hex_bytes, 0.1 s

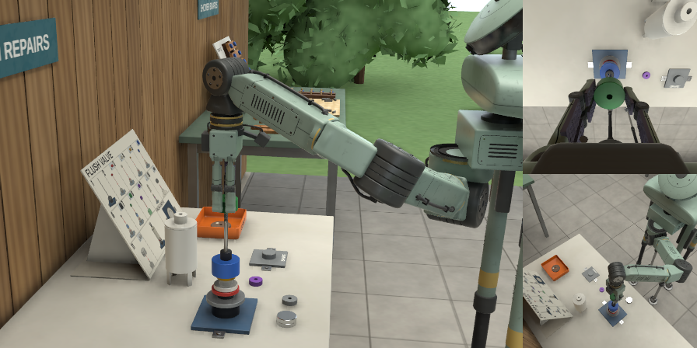R -62 429 1244, 0 100 0, 12 0 99, 46. Base. Camera 691, 1 29 96, 100 -2 0

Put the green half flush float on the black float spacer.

80080081B800800800B2A800800800
